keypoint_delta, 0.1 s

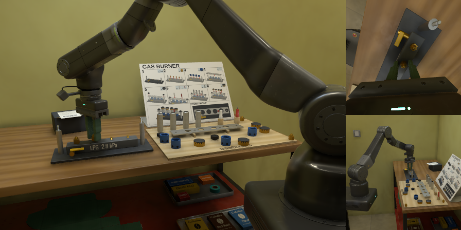R -257 266 805, 0 100 0, -76 0 64, 27. Base. Camera 325, 0 24 97, 100 1 0

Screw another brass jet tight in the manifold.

R501500501509500518490500480 B500500500
